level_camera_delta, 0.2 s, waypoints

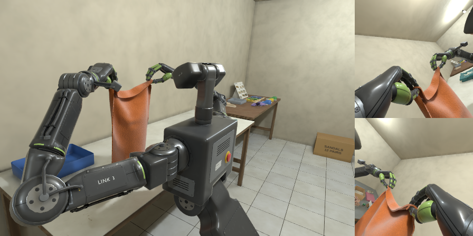R -114 104 980, -74 55 -38, -49 -83 -25, 0, tips 15 43 122, 21 59 125, 4 58 126, -13 52 122, -28 54 109. L -232 106 801, 8 56 83, -6 83 -55, 0, tips 17 -43 122, 21 -57 125, 4 -56 124, -13 -52 122, -28 -54 110. Base. Camera 1438, 1 27 96, 100 -5 0

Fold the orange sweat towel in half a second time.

R500500500500500500499t502508497i500493498m500495497r500500500l500500500 L500500500t500493498i499507498m500502499r500500500l500500500 B500500500
